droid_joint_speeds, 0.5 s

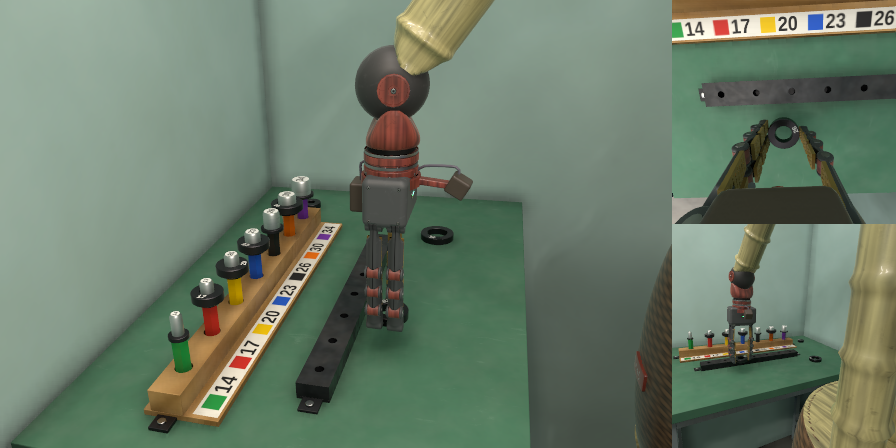R joints -13 13 32 99 1 36 12, 537 118 861, 1 1 -100, 0 -100 -1, 48. Torso joints 167. Camera 419 789 1268, 24 -88 -40, -97 -25 -3

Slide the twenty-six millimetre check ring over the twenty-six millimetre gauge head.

[0.27, 0.24, -0.20, -0.40, 0.00, 0.36, -0.26, 0.68, 0.000]
